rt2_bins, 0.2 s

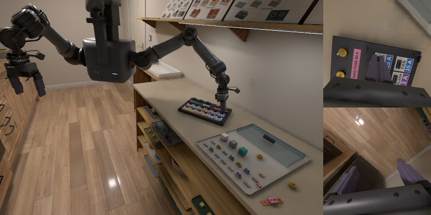R 566 -113 279, 0 0 -100, 0 100 0, 94. L 114 810 57, 10 22 -97, 90 -43 0, 4. Base. Camera 1123 502 572, -88 -9 -47, -13 99 5

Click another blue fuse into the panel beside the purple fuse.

0 128 128 128 128 128 128 0 129 128 133 128 128 128 254 128 128 128
